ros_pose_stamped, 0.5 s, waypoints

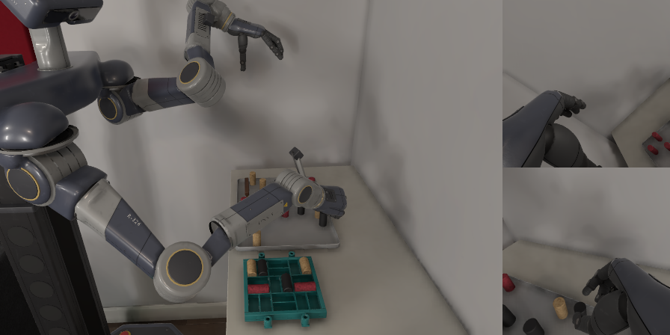R 649 41 940, -1 63 -78, 100 8 5, 16, tips 15 26 125, 15 69 126, 6 44 74, -10 41 66, -21 39 59. L 490 304 1288, 31 8 -95, -95 12 -30, 96, tips 15 12 123, 21 -106 124, 4 -106 125, -13 -107 122, -28 -104 102. Base. Camera 441 -769 1471, 1 89 -45, 100 -2 -2
right_pose: {position: {x: 0.6490, y: 0.0410, z: 0.9402}, orientation: {x: -0.634, y: -0.698, z: -0.241, w: 0.229}}
right_gripper: {position: 0.0159}
right_thumb: {thumb_x: 0.0146, thumb_y: 0.0255, thumb_z: 0.1245}
right_index: {index_x: 0.0153, index_y: 0.0689, index_z: 0.1257}
right_middle: {middle_x: 0.0061, middle_y: 0.0439, middle_z: 0.0741}
right_ring: {ring_x: -0.0097, ring_y: 0.0405, ring_z: 0.0662}
right_little: {little_x: -0.0212, little_y: 0.0393, little_z: 0.0594}
left_pose: {position: {x: 0.4899, y: 0.3040, z: 1.2876}, orientation: {x: -0.658, y: 0.735, z: -0.073, w: 0.146}}
left_gripper: {position: 0.0960}
left_thumb: {thumb_x: 0.0151, thumb_y: 0.0120, thumb_z: 0.1231}
left_index: {index_x: 0.0211, index_y: -0.1057, index_z: 0.1242}
left_middle: {middle_x: 0.0040, middle_y: -0.1062, middle_z: 0.1253}
left_ring: {ring_x: -0.0125, ring_y: -0.1069, ring_z: 0.1215}
left_little: {little_x: -0.0281, little_y: -0.1044, little_z: 0.1022}
base: {forward: 0.0000, left: 0.0000, turn_left: 0.000}

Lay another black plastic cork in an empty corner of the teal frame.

right_pose: {position: {x: 0.6533, y: 0.0505, z: 0.9317}, orientation: {x: -0.651, y: -0.669, z: -0.250, w: 0.258}}
right_gripper: {position: 0.0158}
right_thumb: {thumb_x: 0.0148, thumb_y: 0.0258, thumb_z: 0.1246}
right_index: {index_x: 0.0152, index_y: 0.0686, index_z: 0.1256}
right_middle: {middle_x: 0.0058, middle_y: 0.0441, middle_z: 0.0738}
right_ring: {ring_x: -0.0097, ring_y: 0.0405, ring_z: 0.0654}
right_little: {little_x: -0.0211, little_y: 0.0393, little_z: 0.0597}
left_pose: {position: {x: 0.4898, y: 0.3040, z: 1.2876}, orientation: {x: -0.658, y: 0.736, z: -0.073, w: 0.146}}
base: {forward: -0.0001, left: 0.0001, turn_left: 0.000}
